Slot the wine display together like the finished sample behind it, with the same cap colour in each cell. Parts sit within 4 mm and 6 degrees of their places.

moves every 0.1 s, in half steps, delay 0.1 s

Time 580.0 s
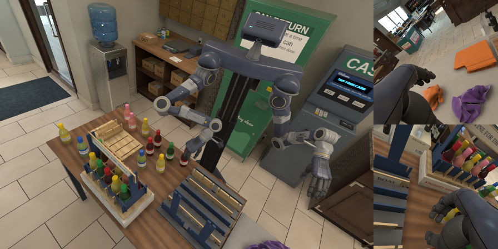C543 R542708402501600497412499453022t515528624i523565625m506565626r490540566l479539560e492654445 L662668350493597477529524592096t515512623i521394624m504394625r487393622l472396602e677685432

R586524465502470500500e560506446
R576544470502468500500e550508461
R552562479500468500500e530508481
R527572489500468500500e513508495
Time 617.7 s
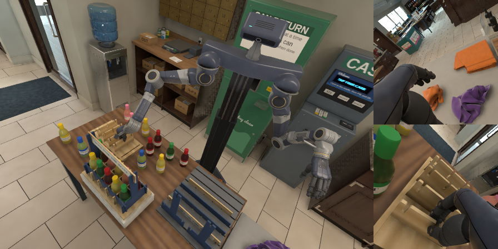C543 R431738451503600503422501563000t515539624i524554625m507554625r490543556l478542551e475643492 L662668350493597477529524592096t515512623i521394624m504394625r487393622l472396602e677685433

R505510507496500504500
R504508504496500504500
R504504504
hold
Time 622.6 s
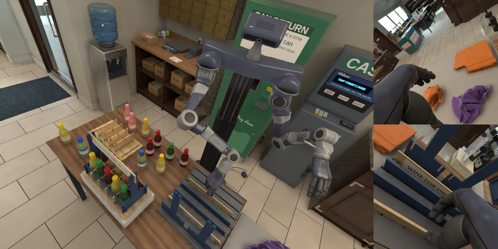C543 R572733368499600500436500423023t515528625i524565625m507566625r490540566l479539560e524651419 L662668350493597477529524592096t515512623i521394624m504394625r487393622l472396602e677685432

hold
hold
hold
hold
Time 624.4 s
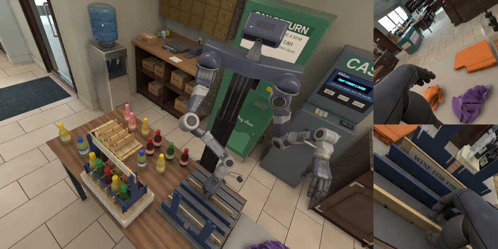C543 R572745368500600500437500423023t515528625i524565625m507566625r490540566l479539560e527657421 L662668350493597477529524592096t515512623i521394624m504394625r487393622l472396602e677685432

R498500502
hold
hold
Rt500506500i500495500m500495500
hold
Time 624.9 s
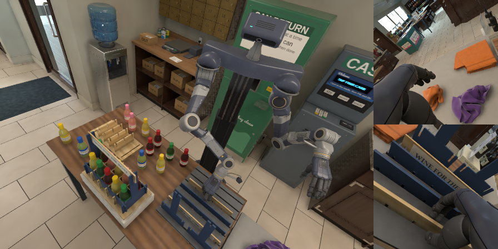C543 R571747368500600499437500423023t515528625i524565625m507566625r490540566l479539560e528657421 L662668350493597477529524592096t515512623i521394624m504394625r487393622l472396602e677685432

Rt500506500i500495500m500495500
Rt500506500i500495500m500495500
Rt500506500i500495500m500495500
Rt500506500i500495500m500495500
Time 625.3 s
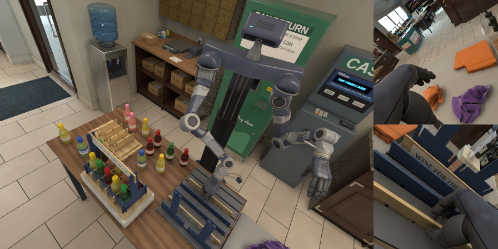C543 R571747368500600499437500423008t515535625i524559625m507559625r490540566l479539560e528657421 L662668350493597477529524592096t515512623i521394624m504394625r487393622l472396602e677685432

Rt500506500i500495500m500495500
Rt500503499i499499500m500499500
Rt501511496i499496498m499496498r500500499l500500499
Rt502519492i498493496m499493495r500500497l501500497
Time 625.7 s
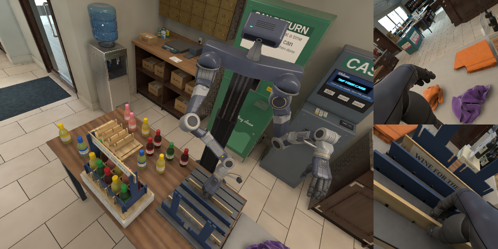C543 R571747368500600499437500423003t515538625i524556626m507556626r490540566l479539560e528657421 L662668350493597477529524592096t515512623i521394624m504394625r487393622l472396602e677685432

Rt503524490i498490495m499490494
Rt503522491r500500497l501501497
Ri498489496r500500497l501501497
Rt502521491m499490495
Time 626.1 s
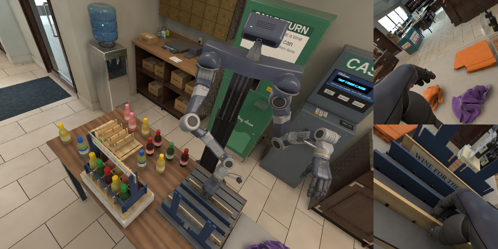C543 R571747368500600499437500423001t515540624i524556625m507556625r490540562l479539556e528657421 L662668350493597477529524592096t515512623i521394624m504394625r487393622l472396602e677685432

R500494502r500500497l500500498
R500486502r500501497l500500498
R498472502
R498452504r500501498l500501498
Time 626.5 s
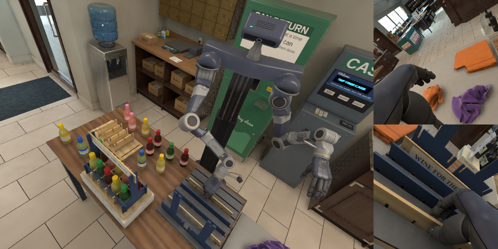C543 R572745368500600499437500423001t515540624i525556625m507556625r490540559l479540553e527657421 L662668350493597477529524592096t515512623i521394624m504394625r487393622l472396602e677685432

R498442504e481472490
R498448502
R500466502i497490496r499501499l500501499
R500484502
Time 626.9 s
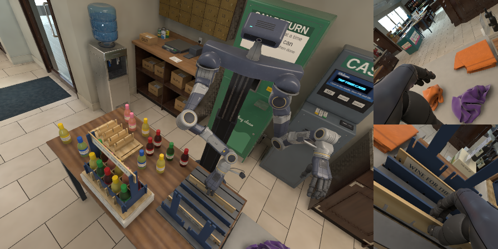C543 R571734368500600499437500423001t515540624i525555625m507556625r490541557l479541552e523652420 L662668350493597477529524592096t515512623i521394624m504394625r487393622l472396602e677685432

hold
Rt503521491r500501499
hold
R500488504
R500468504
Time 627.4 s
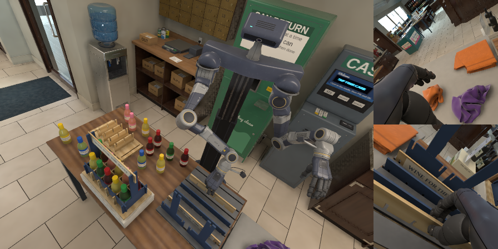C543 R571733368500600499437500423001t515540624i524556625m507556625r490542556l478542551e523651419 L662668350493597477529524592096t515512623i521394624m504394625r487393622l472396602e677685432

R498442502e487472491
R498418502e483458488
R493402505e475452491
R483396510e468452497
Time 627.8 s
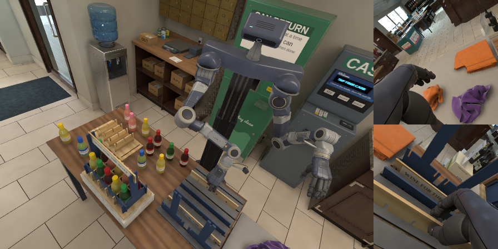C543 R571721368500600499437499423001t515540624i524556625m507556625r490542556l478542551e520645418 L662668350493597477529524592096t515512623i521394624m504394625r487393622l472396602e677685432

R466400517500500502500e457454506
R449408523e444454516
R431426529e430460531
R414446535e421464546
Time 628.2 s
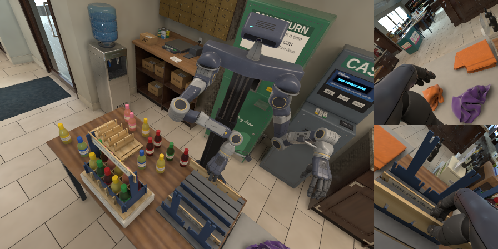C543 R565699371499600499437499423001t515540624i524556625m507556625r490542556l478542551e509634419 L663668350492597477529524592096t515512623i521394624m504394625r487393622l472396602e677685432

R405466541e419476560
R401484544500502500500e420482572
R401494544e421480582
R401496544e428482591
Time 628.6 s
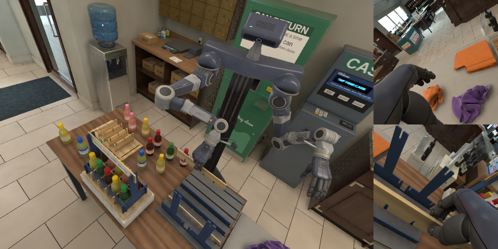C543 R544691379500600498436499423001t515540624i524556625m507556625r490542556l478542551e491628433 L662668350492597477529524592096t515512623i521394624m504394625r487393622l472396602e677685432

R399498544e438484598
R399498544e447480603
R401498544e455476608
R401498542498500502500e467474607
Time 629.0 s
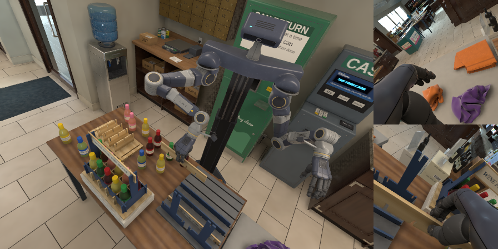C543 R525691387500600499436499423001t515540624i524556625m507556625r490542556l478542551e476624455 L662668350493597477529524592096t515512623i521394624m504394625r487393622l472396602e677685432

R401500544e477474608
R403500548e487474611
R404498550e495472610
R406496553e506474601
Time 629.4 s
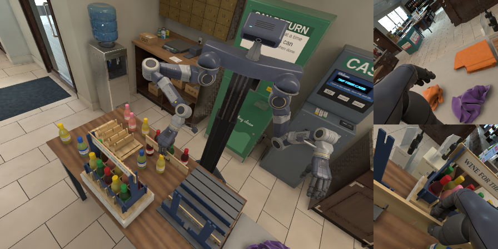C543 R502691396499600498436498423001t515540624i524556625m507556625r490542556l478542551e471618480 L662668350493597477529524592096t515512623i521394624m504394625r487393622l472396602e677685432

R408498557e512470600
R409498561e519466592
R413498563e524466581
R415498566e529466573
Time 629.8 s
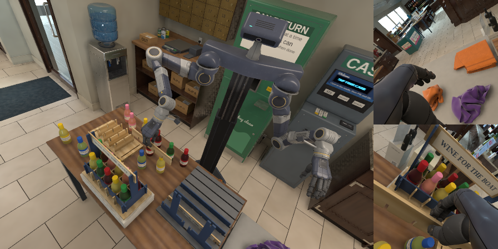C543 R478691410499600498436498423001t515540624i524556625m507556625r490542556l478542551e473612502 L662668350493597477530524592096t515512623i521394624m504394625r487393622l472396602e677684433

R418498570e532462564
R422498572498500502500e531456549
R422498574e530454539
R422498576e528474539
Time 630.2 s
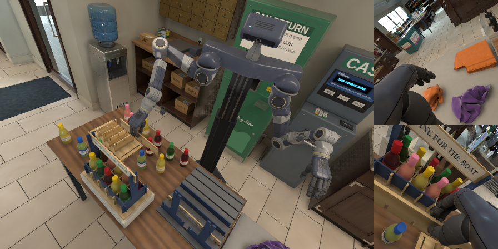C543 R462691423499600497436497423001t515540624i524556625m507556625r490542556l478542551e480603516 L662668350493597477529524592096t515512623i521394624m504394625r487393622l472396602e677685432

R424498577e525492535
R424498577e523502534
R422498576e520520536
R424498575e520544542
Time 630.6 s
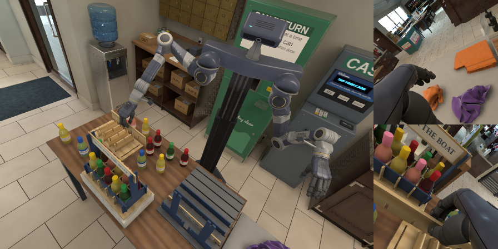C543 R442691441498600497436496423001t515540624i524556625m507556625r490542556l478542551e486599524 L662668350493597477529524592096t515512623i521394624m504394625r487393622l472396602e677685432

R426506573498500500500e513546531
R426518573e503534512
R433538567500500502500e494544501
R444560557e494570501
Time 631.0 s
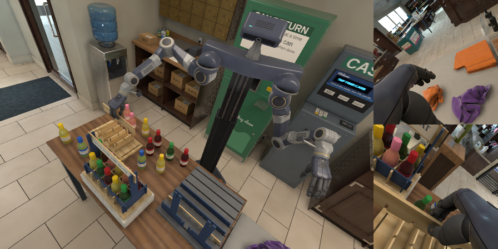C543 R424693458499600496435496424001t515540624i524556625m507556625r490542556l478542551e489608531 L662668350493597477529524592096t515512623i521394624m504394625r487393622l472396602e677685432

R460578540e496584498
R477588526500500502500e495584489
R491578513e501570490
R499556506t502520492m499489495r500501499e503548492
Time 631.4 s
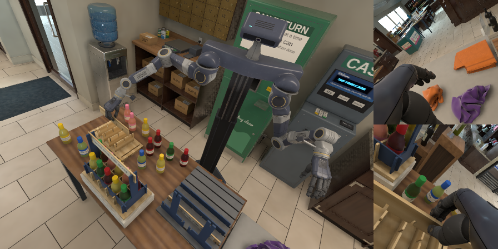C543 R414709467498600495435495424001t515540624i524556625m507556625r490542556l478542551e488626530 L662668350493597477530524592096t515512623i521394624m504394625r487393622l472396602e677684432

R502532502e499526492
hold
hold
hold
